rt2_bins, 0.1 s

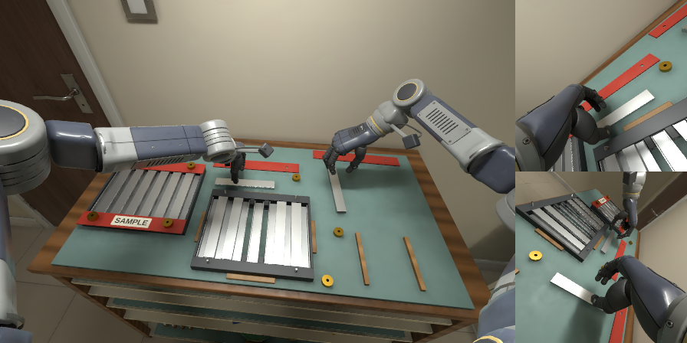R 581 -277 958, 0 0 -100, 11 99 0, 28, tips 15 25 124, 24 68 126, 7 68 125, -9 40 66, -21 39 60. L 615 11 929, -1 1 -100, -98 19 1, 37, tips 15 -21 124, 24 -72 126, 6 -72 126, -10 -40 65, -21 -39 60. Base. Camera 116 -9 1455, 69 -5 -72, -8 -100 0

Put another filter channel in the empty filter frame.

0 128 128 128 128 128 128 181 128 128 128 128 128 128 128 128 128 128 128 128 128 128 128 129 128 127 128 128 130 157 128 128 128 128 128 128 128 128 128 128 128 128 128 128 128 128 128 128
